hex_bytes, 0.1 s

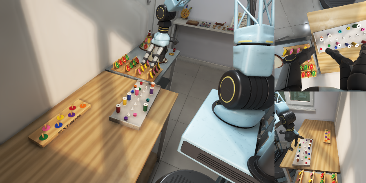R 165 475 1014, -1 100 -1, -61 -1 -79, 33, tips 0 -29 176, 30 125 157, 0 27 178, -30 125 157. Camera 713, 4 58 81, 100 -6 0

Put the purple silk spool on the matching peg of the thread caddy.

80E8278448097F9816C76800800800800800800800800800800800800
